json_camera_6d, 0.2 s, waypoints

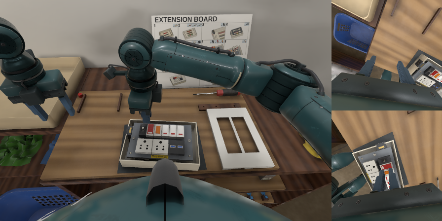R -54 17 473, 0 66 76, 11 -75 65, 12. L -299 8 447, 1 67 74, 97 -19 16, 60. Base. Head 0 49. Camera 506, 0 -66 -75
{"right": {"position": [-0.054, 0.017, 0.473], "rotation": [-0.994, -0.082, 0.073, 0.110, -0.751, 0.652], "gripper": 0.012}, "left": {"position": [-0.299, 0.008, 0.447], "rotation": [-0.252, -0.719, 0.648, 0.968, -0.191, 0.165], "gripper": 0.060}, "base": [0.000, 0.000, 0.000], "head": [-0.004, 0.851]}

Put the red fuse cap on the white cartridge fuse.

{"right": {"position": [-0.054, 0.017, 0.474], "rotation": [-0.994, -0.083, 0.076, 0.113, -0.751, 0.651], "gripper": 0.012}, "left": {"position": [-0.298, 0.008, 0.447], "rotation": [-0.254, -0.718, 0.647, 0.967, -0.189, 0.170], "gripper": 0.060}, "base": [0.000, 0.000, -0.088], "head": [-0.005, 0.851]}
